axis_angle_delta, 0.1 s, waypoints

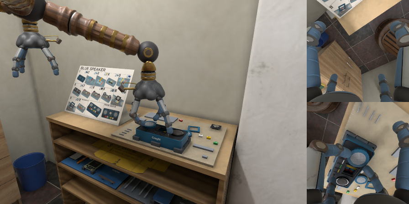R 595 -287 76, -1 -2 -100, 87 -49 0, 51, tips 0 -35 167, 115 0 177, 0 35 167, -116 0 177. L 609 297 262, 0 0 -100, 0 -100 0, 195, tips 0 110 179, 110 0 179, 0 -110 179, -110 0 179. Camera -51 -509 373, 91 29 -29, 30 -95 1

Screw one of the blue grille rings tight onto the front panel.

right position: 0.1 0.0 0.1; rotation: 0.04 0.00 1.00 32.0; gripper: 5.5; thumb: 0.0 -0.2 0.1; index: 2.4 0.0 -1.3; middle: 0.0 0.3 0.2; ring: -2.0 0.0 -1.1
left position: 0.0 0.0 0.0; rotation: 0.74 -0.61 0.28 0.1
